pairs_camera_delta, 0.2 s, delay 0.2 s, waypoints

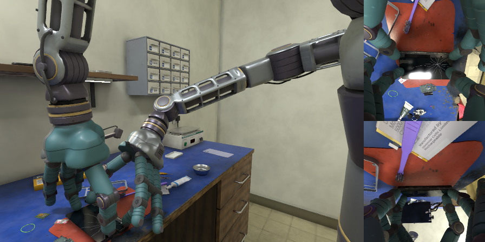R -196 229 534, -40 79 -47, 81 7 -58, 137, tips 0 -85 232, 37 149 220, 0 80 234, -37 141 223. L -230 225 486, 5 97 24, 81 10 -58, 119, tips 0 76 232, 37 -139 225, 0 -71 235, -37 -139 225. Camera 336, 1 -99 -14

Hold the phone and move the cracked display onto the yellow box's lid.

R: position x=+0 y=+1 z=+0 rotation rx=+0.4 ry=+0.0 rz=+0.3 grip=-14 thumb thumb_x=+0 thumb_y=+2 thumb_z=+0 index index_x=+0 index_y=+0 index_z=+0 middle middle_x=+0 middle_y=-7 middle_z=+0 ring ring_x=+0 ring_y=-3 ring_z=+2 | L: position x=-7 y=-3 z=-9 rotation rx=-0.6 ry=+0.3 rz=-0.6 grip=-15 thumb thumb_x=+0 thumb_y=-3 thumb_z=+0 index index_x=+0 index_y=+0 index_z=+0 middle middle_x=+0 middle_y=+5 middle_z=+0 ring ring_x=+0 ring_y=+0 ring_z=+0
